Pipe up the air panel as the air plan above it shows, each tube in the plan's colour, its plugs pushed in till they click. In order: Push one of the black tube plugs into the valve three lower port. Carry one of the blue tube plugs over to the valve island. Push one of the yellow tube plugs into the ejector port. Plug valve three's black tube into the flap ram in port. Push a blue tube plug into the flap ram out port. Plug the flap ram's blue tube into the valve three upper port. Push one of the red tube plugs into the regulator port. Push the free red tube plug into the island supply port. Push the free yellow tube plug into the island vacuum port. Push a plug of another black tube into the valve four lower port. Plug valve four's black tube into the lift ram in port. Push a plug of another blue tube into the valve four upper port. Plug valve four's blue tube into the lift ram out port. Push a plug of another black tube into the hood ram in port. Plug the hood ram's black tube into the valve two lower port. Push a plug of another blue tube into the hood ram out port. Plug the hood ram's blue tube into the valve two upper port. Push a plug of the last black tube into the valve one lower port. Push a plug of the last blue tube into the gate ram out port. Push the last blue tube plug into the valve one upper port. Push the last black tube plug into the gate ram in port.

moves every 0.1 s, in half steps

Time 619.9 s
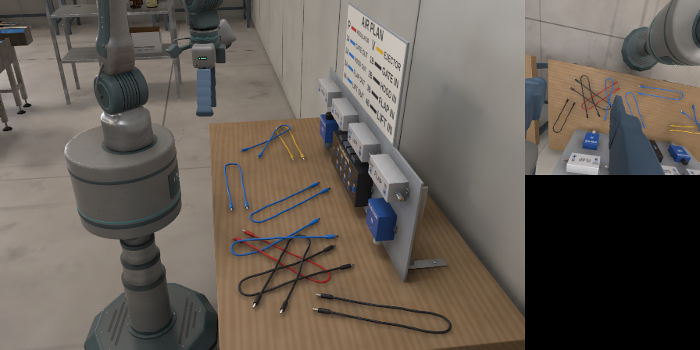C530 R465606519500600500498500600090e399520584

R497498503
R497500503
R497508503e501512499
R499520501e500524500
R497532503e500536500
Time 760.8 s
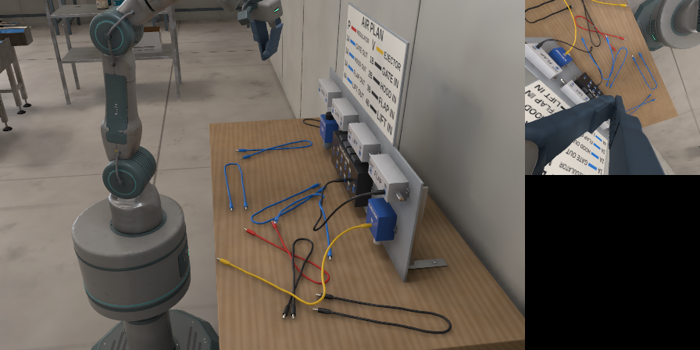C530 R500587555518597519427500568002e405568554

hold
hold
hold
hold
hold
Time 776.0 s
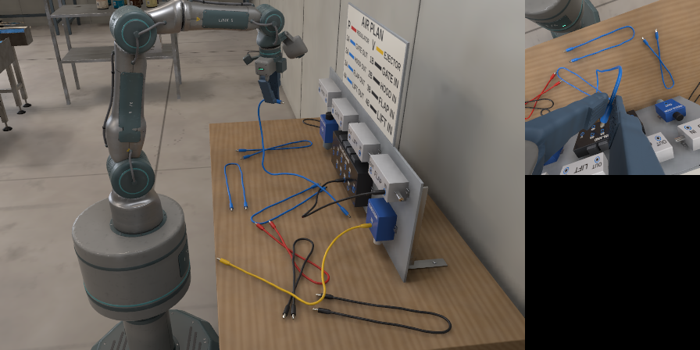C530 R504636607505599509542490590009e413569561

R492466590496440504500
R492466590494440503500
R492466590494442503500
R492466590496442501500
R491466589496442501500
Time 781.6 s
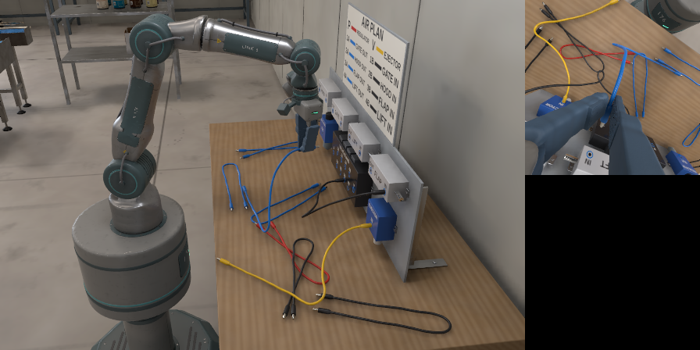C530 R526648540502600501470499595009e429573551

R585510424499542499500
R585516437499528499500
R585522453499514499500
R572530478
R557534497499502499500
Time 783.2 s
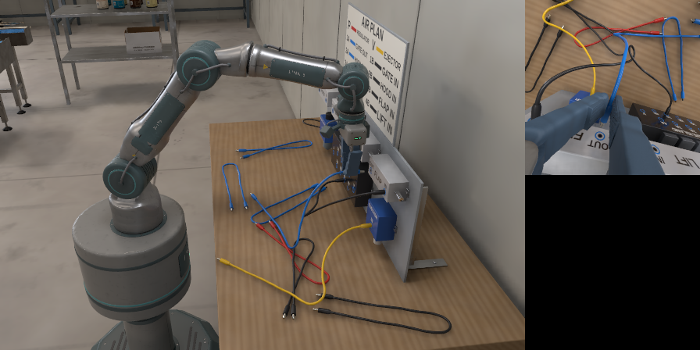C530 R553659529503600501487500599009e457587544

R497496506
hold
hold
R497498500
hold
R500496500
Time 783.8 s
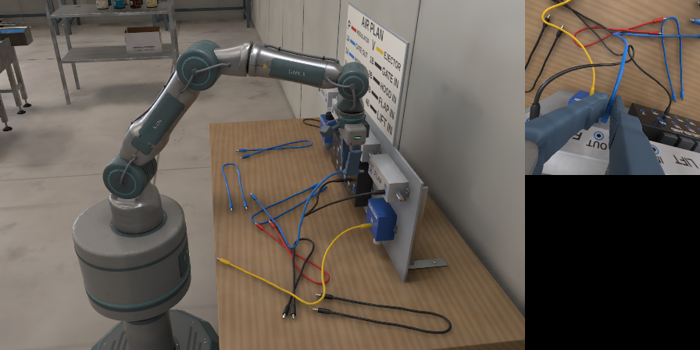C530 R553659529503600501487500599009e457587544

R504496502
R506496503
R507496502500500497500
R507494502
R506494500
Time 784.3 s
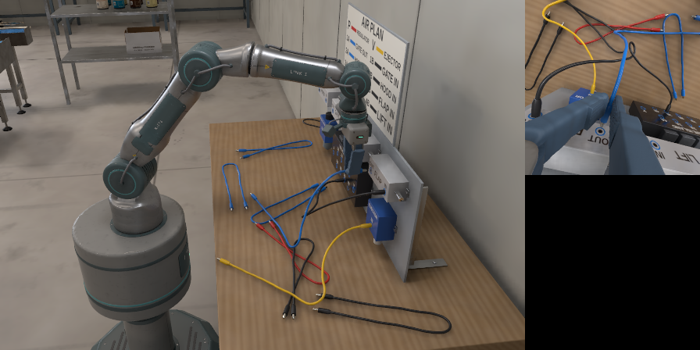C530 R555658530504600501487500599009e458588544

R507496502
R507496502
R506496503
R503498503
R501500501
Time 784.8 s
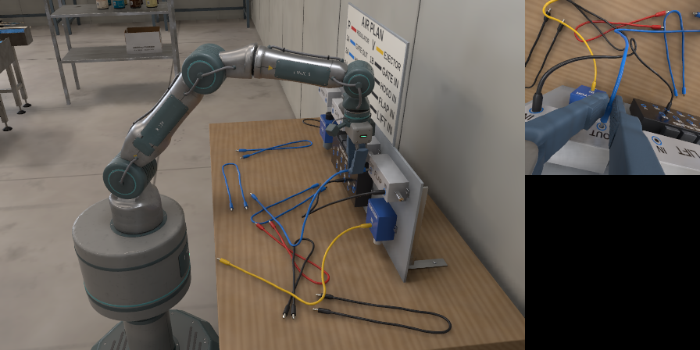C530 R557658530504600501487500599009e460590544

R501502501
hold
R500502503
R501502501
R501502501
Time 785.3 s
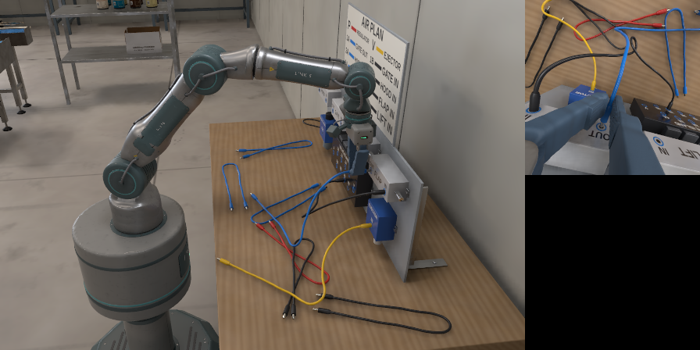C530 R557659530504600501487500599009e461590544

R501500501
R501502501
R499498501
hold
hold
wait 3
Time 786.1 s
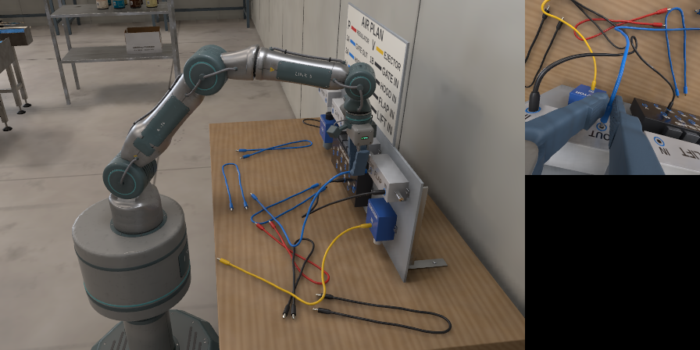C530 R558659530504600501487500599009e461590544

R501496501
R506494503
R507496502
R507496502500500497500
R507496502
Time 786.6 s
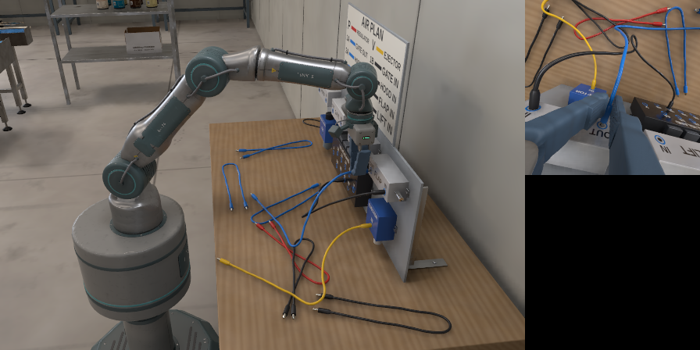C530 R558659530504600501487499599009e462591544

R507496502
hold
hold
hold
R504494502
R507494502
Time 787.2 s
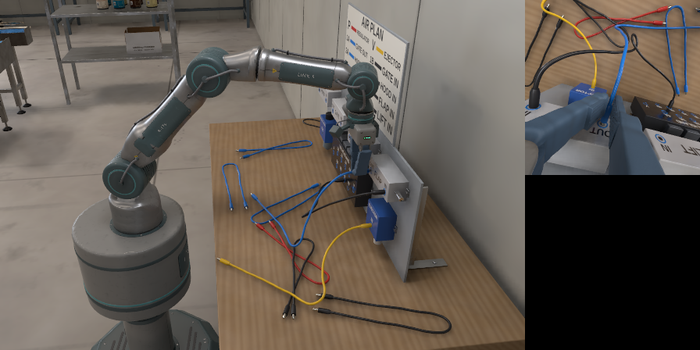C530 R559659530503600501487499599009e463592544

hold
R507496502
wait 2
R500496503499500499510
R494496503500500500508
R493496501
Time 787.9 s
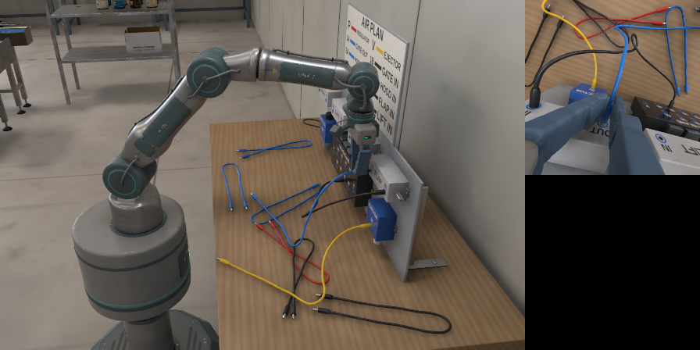C530 R559659530503600501488500599011e463592544

R493498501
R489502499
R483508499
R485508498
R490506498
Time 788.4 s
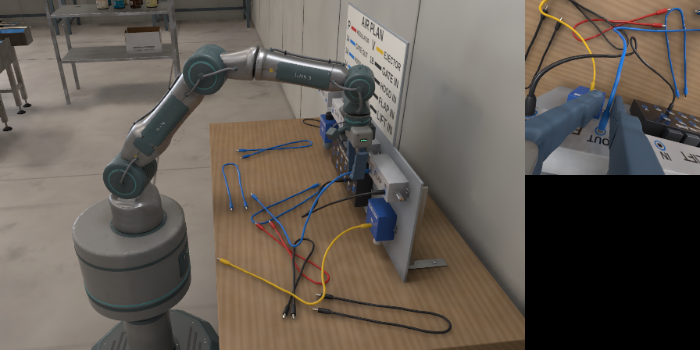C530 R557661530503600501487499599017e461590544

R494504500
hold
hold
R499496501500500500483
hold
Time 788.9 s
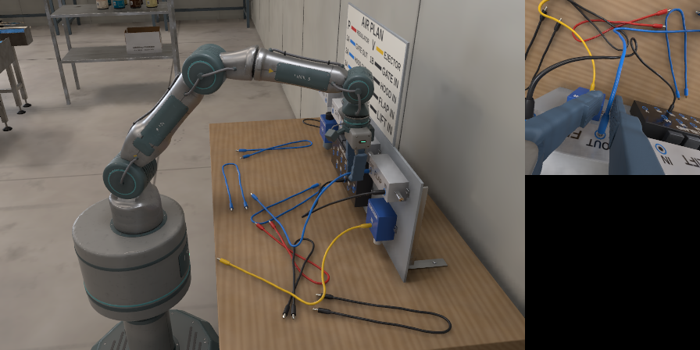C530 R556661530503600501487499599016e460590544

hold
hold
hold
hold
hold
R501498501
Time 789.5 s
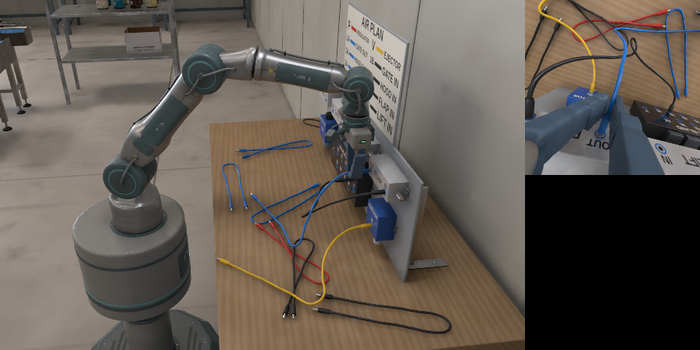C530 R556661530503600501487499599007e460590544

R506496503
R511496503
R517496504
R522498504
R525498504
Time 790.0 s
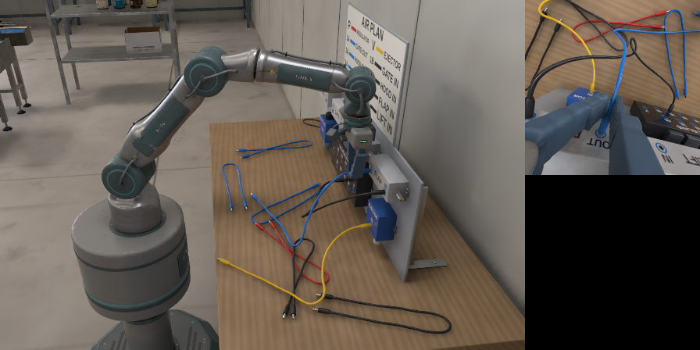C530 R557661530502600501488499599007e463592544

R529498506
R534498505
R527498506
hold
hold
R515498505500500497513
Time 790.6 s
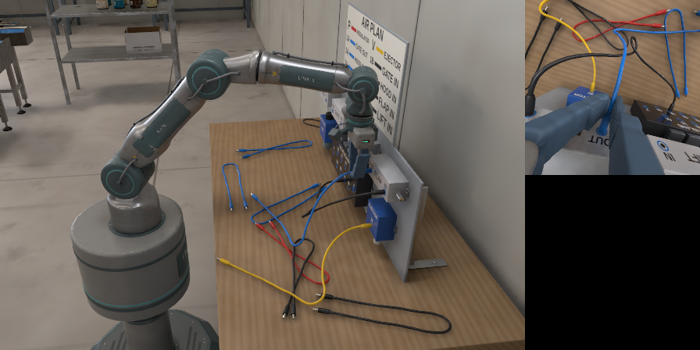C530 R558661530501600501488499599007e465593544

R503498503499500499500
R498498504
R490496501500500500500
R477482499
R466468498
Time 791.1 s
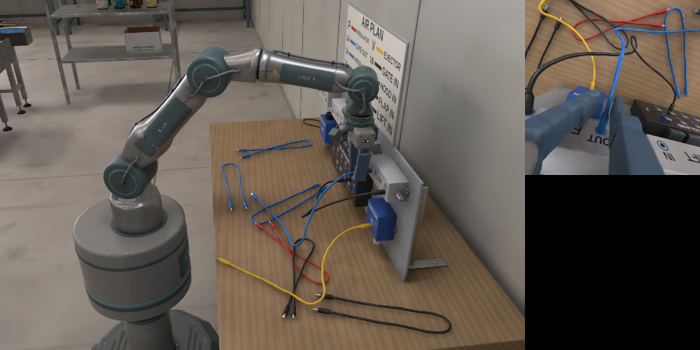C530 R557661530502600501488499599020e462591544

R447452504
R430446515500498500524
R413456544501486501500
R403476574506472503500
R399490591510450505500
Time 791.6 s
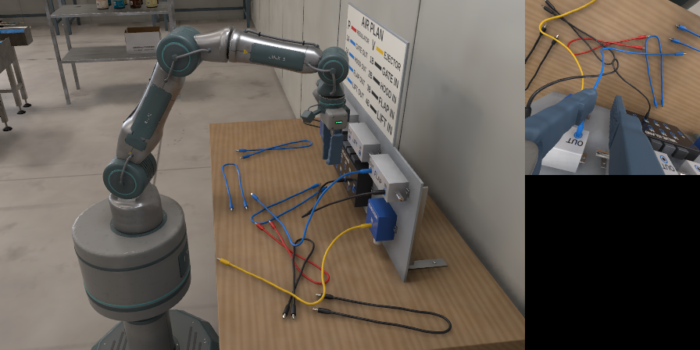C530 R538650538501600503477498597036e442578549

R400494595512432508500
R402496594514424509500
R403500595514422512500
R400504595511420515500
R402510594509420516500
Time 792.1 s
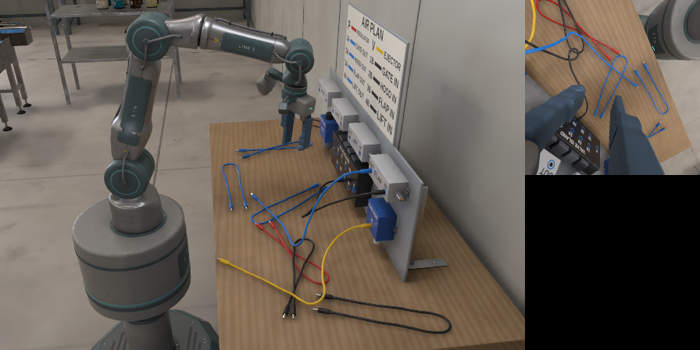C530 R511650563488599510422485560044e425571555

R405530588508420517500
R412554579506420519500
R430582560505420520500
R450604543500422518500
R470620524498426518500
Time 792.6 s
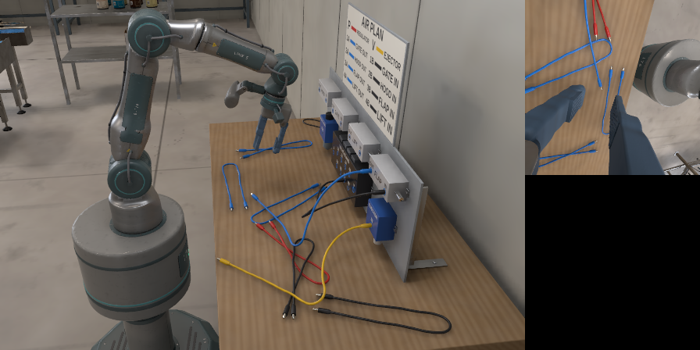C530 R490668581469595497405469492044e425572561

R484620509498432515500
R494610500498452510500
R497596497498472504500
R497578497499488501500
R499562499500496500500
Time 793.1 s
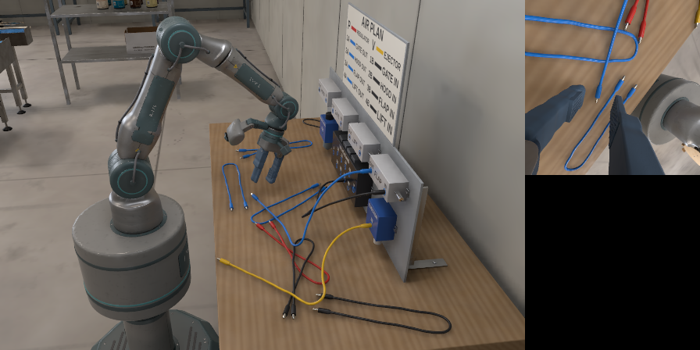C530 R488697582465592481419460457044e441578569

R499542499
R499526499
R499512499
R499504499
R499500499
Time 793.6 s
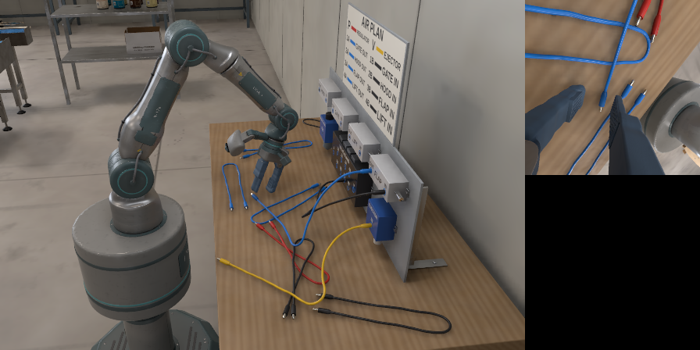C530 R488704582465592482419461457044e445580571

hold
hold
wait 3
R499498496
hold
hold
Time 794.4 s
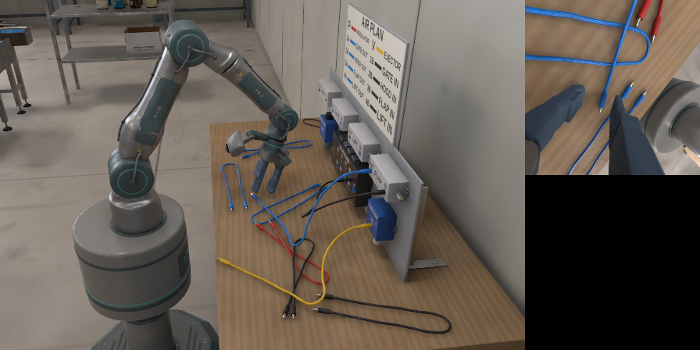C530 R489704582465592482419461457044e445580571

hold
R498506491500498500467
R496514487
R496518487500498500500
R496518490
R497518494501498499500
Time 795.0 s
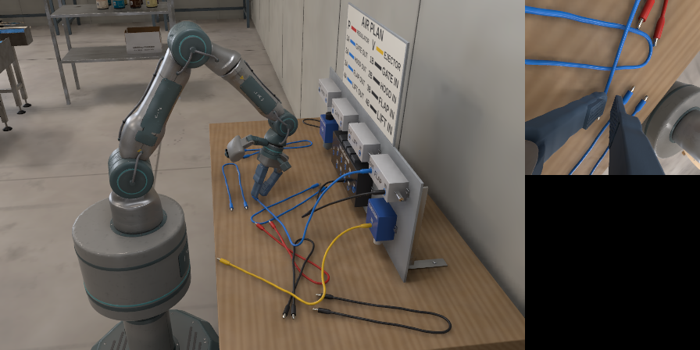C530 R488708579465592481419461456011e447581570

R500516497
R499514499
R499512499
R499506499
hold
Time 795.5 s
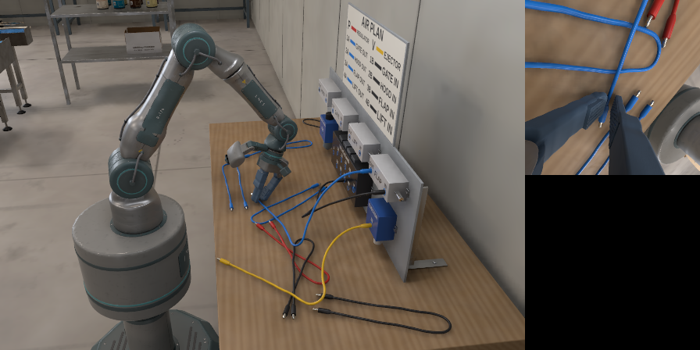C530 R488712579466592482419461455011e449583571

hold
hold
R499502499
R499508499499500501500
R497510497
R499508499
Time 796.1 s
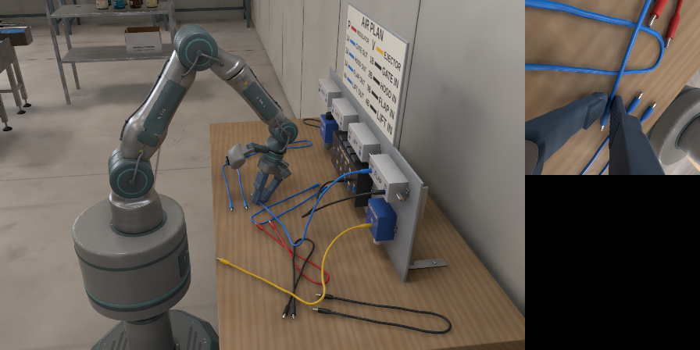C530 R488714579465592481420461456011e450584571

R496506498
R496508498499500499495
hold
R496506498
R496506498500500500500
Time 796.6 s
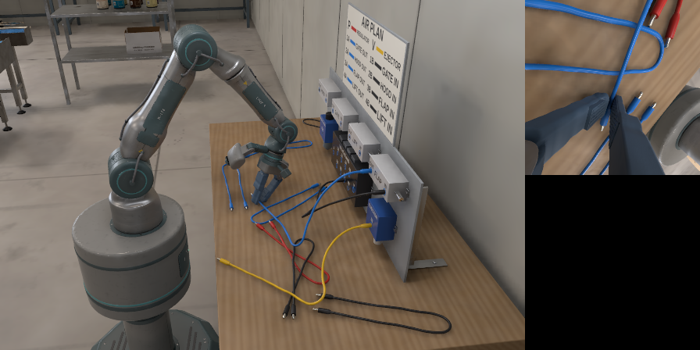C530 R488714579466592481419461456008e450584571

hold
hold
hold
R496494498
R496484498
R499470499
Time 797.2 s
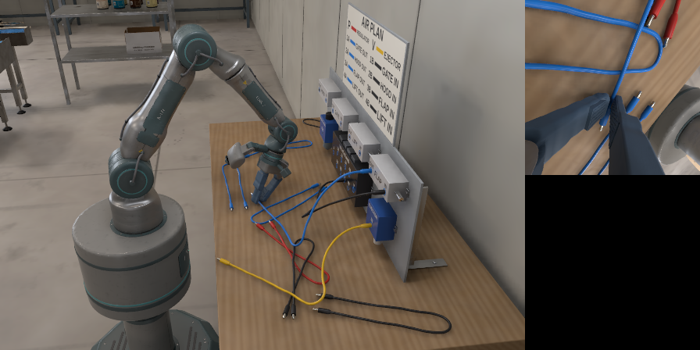C530 R488712579466592481419461456007e449583571

R499464499500500500497
R499468499
R499478499
R499488499
hold
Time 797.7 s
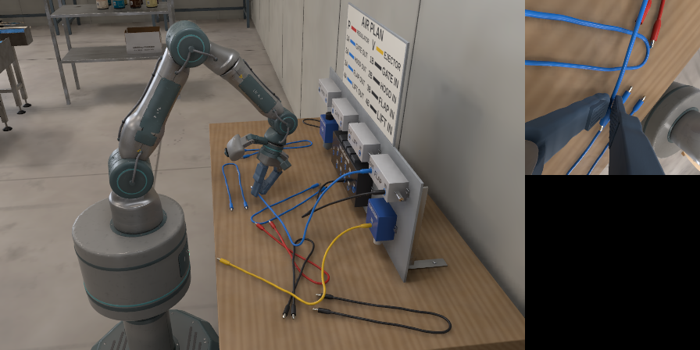C530 R488706579466592481419461456007e445581570

hold
hold
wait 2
R497512500
R497526500
R500530500
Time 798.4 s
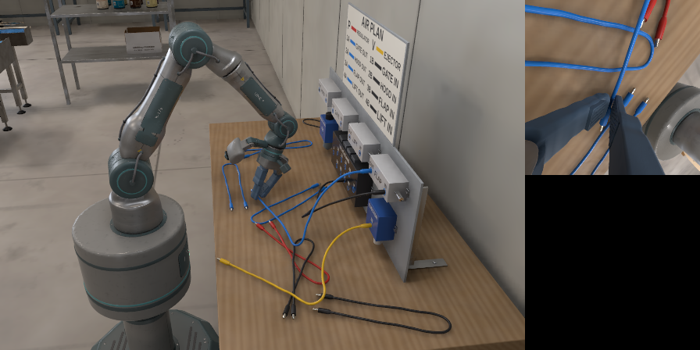C530 R488710579465592481420460456007e447582570

R500524500500500500505
R499514499
R499506499
R497500500
hold
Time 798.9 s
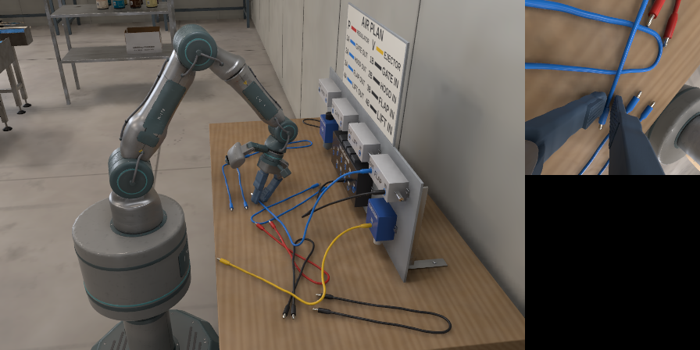C530 R488713579465592481420460456012e450583571

R497498500
hold
hold
hold
R499502499
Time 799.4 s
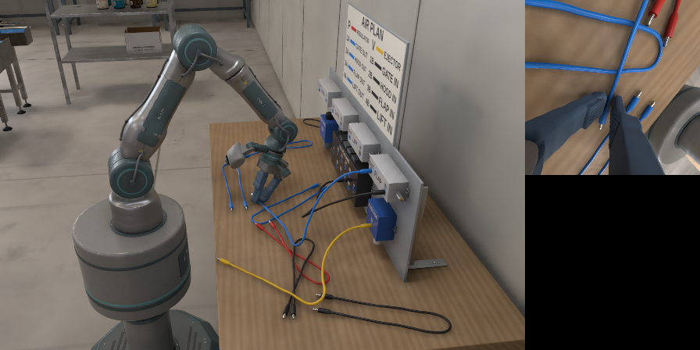C530 R488713579465592481420460456012e450583571

R499506499500500497500
R499508499
R497508500
hold
R497508500499500501495
hold
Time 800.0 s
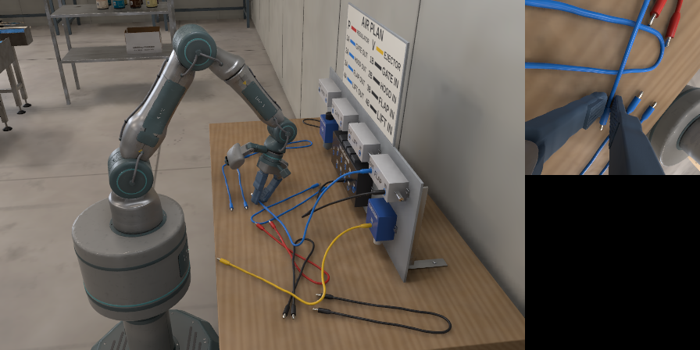C530 R488714579466592481419461456011e450584572

hold
R496506498
R496502498
R496492498
R496480498
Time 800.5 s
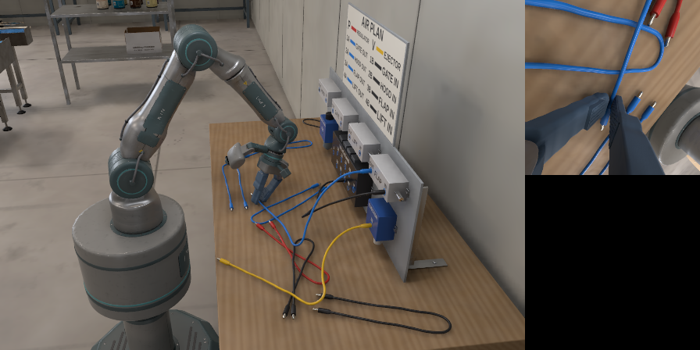C530 R488713579466592481419460456008e450584571

R497468500
R499464499
R499470499
R499480499
hold
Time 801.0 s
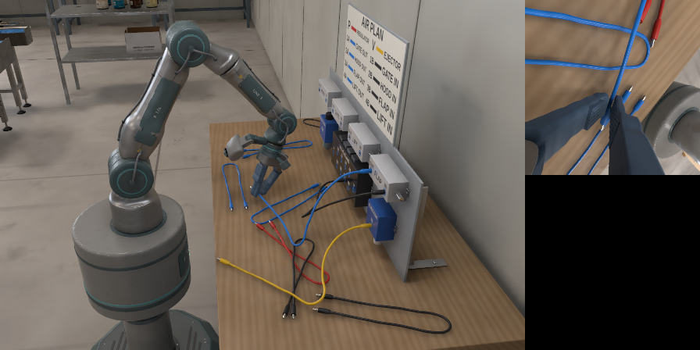C530 R488706579466592481419461456008e445581570

hold
hold
R499480499
R499458499501500499500
R497432500503508497500
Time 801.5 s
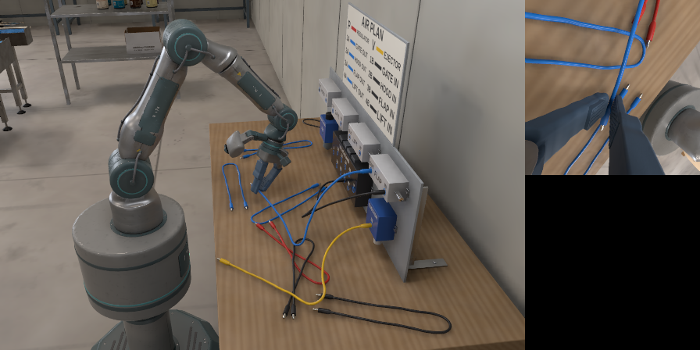C530 R488702579466592481419461456008e442579569

R497416500505520493500
R504412502508540488500
R510416505511556482500
R517424507510562478500
R521430508507564478500
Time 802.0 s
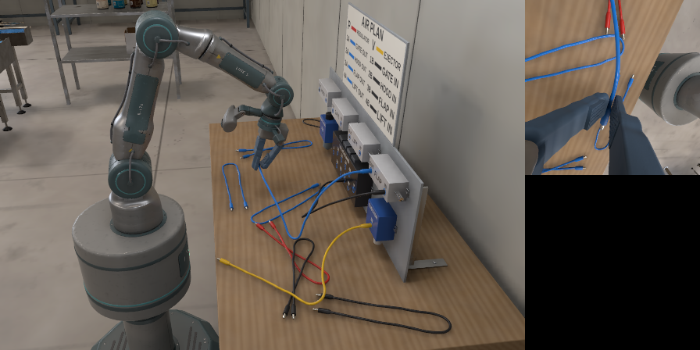C530 R490680581475597499404475489008e425572561

R532436509504564478500
R541442509501562475500
R550452511499562474500
R560460513497562476500
R569474514493562477500
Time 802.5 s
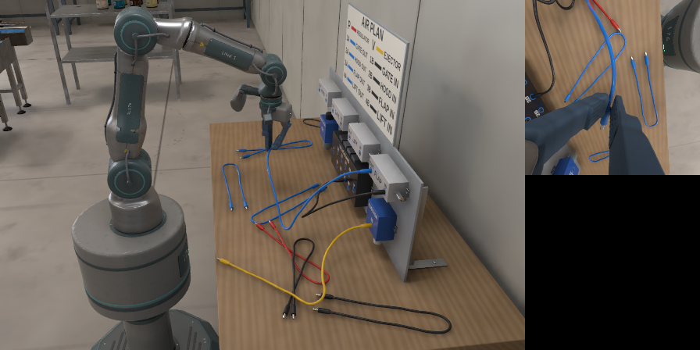C530 R503666584500600507411497546008e416569559

R570486512490562477500
R570494512488560478500
R569500511485560481500
R569506508481562482500
R568514506480560483500
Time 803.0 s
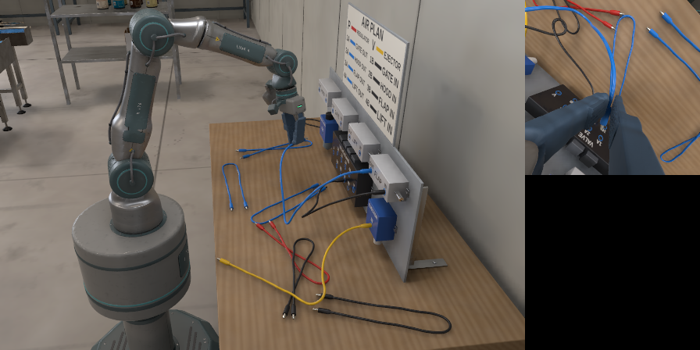C530 R522665587518598488452519586008e426572564

R568530504481556485500
R565548498482550489500
R553566490489532494500
R539574486494514497500
R531562483
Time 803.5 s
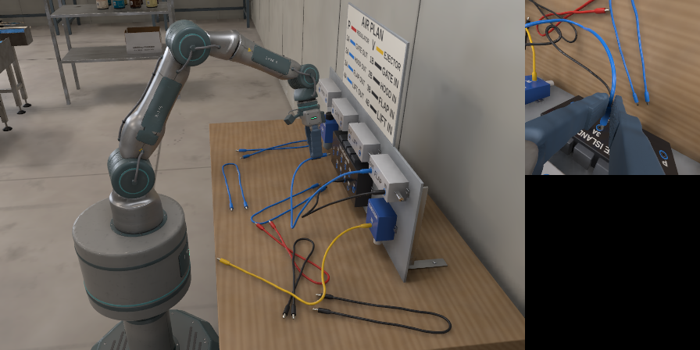C530 R538680586517593468488534593008e446582574

R529548487
R523530490
R516516494
R509504498
R501500499
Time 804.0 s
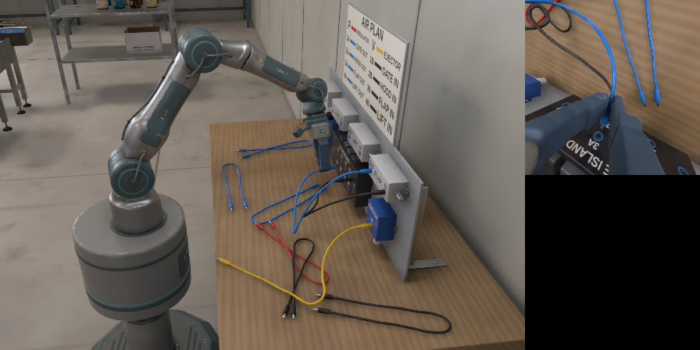C530 R544688584517593468488534593008e453586575

R499500499
hold
hold
hold
R500496497
R503494497
